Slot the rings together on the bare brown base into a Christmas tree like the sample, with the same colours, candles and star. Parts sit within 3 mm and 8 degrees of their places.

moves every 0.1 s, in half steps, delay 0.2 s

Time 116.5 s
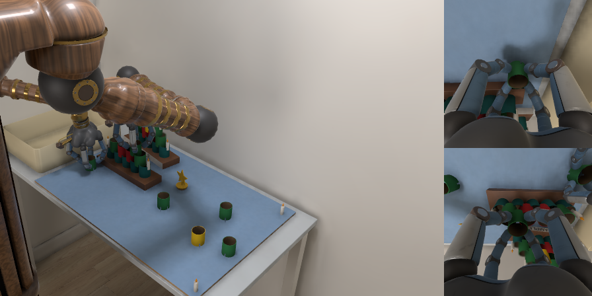C530 R431715614504600507488494599047t500467678i532500678m500533679r466499678e494645528 L382742624504599517401506487042t500531678i532500678m500469679r469500678e278649606

R504468494m500503500r498500501 L500468498
R510450486500506502500t500498500i503500500 L502442498
R518438474500512502500 L504418498500496500500
R530448456500522502500e532494474 L514406498500486500500
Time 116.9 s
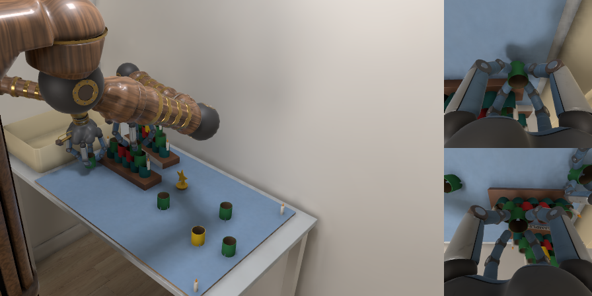C530 R431711614504600507488494599052t500464678i536500678m500536679r464499678e495643529 L382738624504599517401506487040t500530678i532500678m500470678r470500678e278648606

R540470442498530502500t500499500m500501500r499501500 L522406502498478500500
R546488434498534504500 L530422504498470502500
R548500430498536504500i501500500 L536438504498466502500
R550506430498536502500e534524434 L538454504498464500500
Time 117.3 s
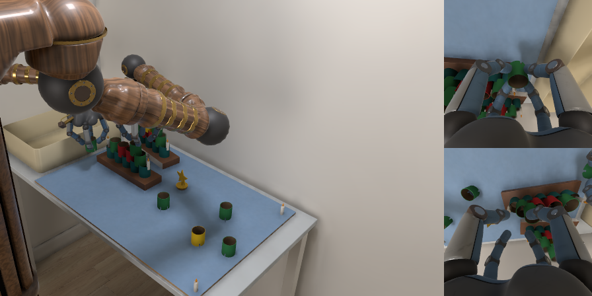C530 R440701602503600506510493599055t500463678i537500678m500537679r463500678e504645518 L386716625501599516404506472040t500530678i531500678m500471678r470501678e281645611

R551510428498534502500e546496438 L538464504498464500500e558516522
R553514426498534502500e544498432 L538472504500464502500e560498534
R555516426498534502500e531516422 L540476506500464502500e560482542
R553520426498534502500e525522418 L542482506500464500500e558476542
